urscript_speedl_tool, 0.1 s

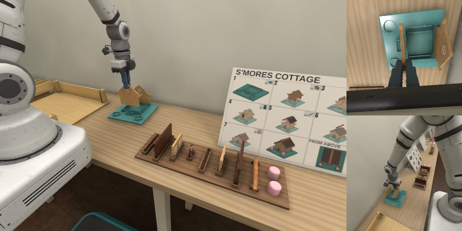R -214 288 741, 0 100 0, 35 0 94, 6. Camera 448, -1 52 85, 100 1 0

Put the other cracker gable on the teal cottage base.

speedl(in_tool([0.004, 0.007, 0.030, 0.00, 0.00, 0.00]), a=5)
rq_move(240)
